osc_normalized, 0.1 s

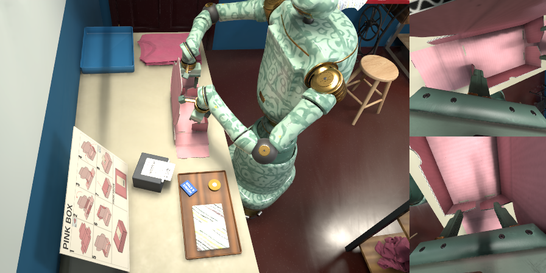R 459 -173 72, 1 0 -100, 99 -12 1, 71. L 470 49 91, 8 -31 -95, -56 -80 21, 0. Base. Camera 745 896 1123, -22 -57 -79, -97 24 10

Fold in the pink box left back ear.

[0.000, 0.000, 0.000, 0.000, 0.000, 0.000, -0.32, 0.095, 0.107, -0.009, -0.076, -0.028, -0.009, 1.00, 0.000, 0.000, 0.000]
